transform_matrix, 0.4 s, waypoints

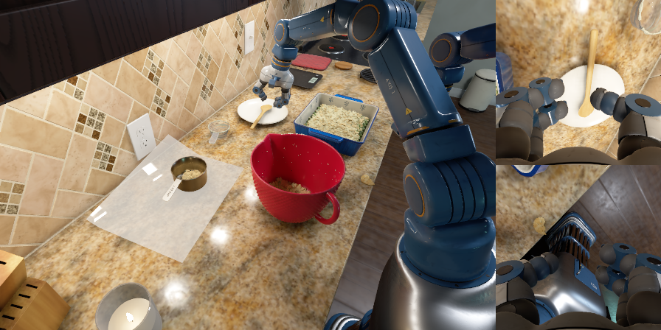R 326 233 1068, 1 0 -100, 70 -71 1, 42, tips 0 -33 108, 15 32 109, -15 32 109. L 354 672 1031, -8 18 -98, -26 95 19, 26, tips 0 25 108, 15 -24 110, -15 -23 109. Camera -435 306 1491, 65 37 -66, 50 -86 1
right matrix: 0.714 0.700 0.011 0.326 0.701 -0.714 -0.003 0.233 0.006 0.010 -1.000 1.068; gripper: 0.042; thumb: 0.000 -0.033 0.108; index: 0.015 0.032 0.109; middle: -0.015 0.032 0.109
left matrix: -0.964 -0.256 -0.076 0.354 -0.265 0.948 0.178 0.672 0.026 0.192 -0.981 1.031; gripper: 0.026; thumb: 0.000 0.025 0.108; index: 0.015 -0.024 0.110; middle: -0.015 -0.023 0.109

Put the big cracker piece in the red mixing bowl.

right matrix: 0.714 0.700 0.012 0.326 0.700 -0.714 -0.002 0.233 0.007 0.010 -1.000 1.068; thumb: 0.000 -0.034 0.108; index: 0.015 0.031 0.109; middle: -0.015 0.032 0.110
left matrix: -0.901 -0.434 -0.023 0.250 -0.433 0.891 0.136 0.565 -0.038 0.133 -0.990 1.102; thumb: 0.000 0.025 0.107; index: 0.015 -0.024 0.109
